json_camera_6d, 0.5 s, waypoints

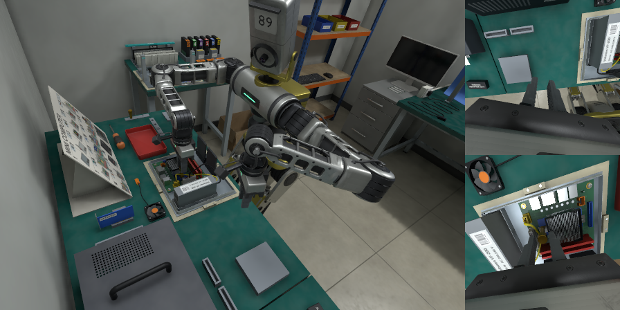R -189 43 975, -13 75 64, -49 -61 62, 25. L 32 124 727, -13 75 65, -21 -66 72, 21. Base. Camera 777, 13 -75 -64
{"right": {"position": [-0.189, 0.043, 0.975], "rotation": [-0.864, 0.233, -0.445, -0.486, -0.614, 0.622], "gripper": 0.025}, "left": {"position": [0.032, 0.124, 0.727], "rotation": [-0.969, 0.038, -0.243, -0.207, -0.658, 0.724], "gripper": 0.021}, "base": [0.000, 0.000, 0.000]}

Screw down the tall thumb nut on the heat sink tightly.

{"right": {"position": [-0.190, 0.043, 0.975], "rotation": [0.052, 0.654, -0.755, -0.990, -0.064, -0.123], "gripper": 0.025}, "left": {"position": [0.032, 0.124, 0.727], "rotation": [-0.970, 0.035, -0.242, -0.205, -0.658, 0.724], "gripper": 0.021}, "base": [0.000, 0.000, 0.000]}
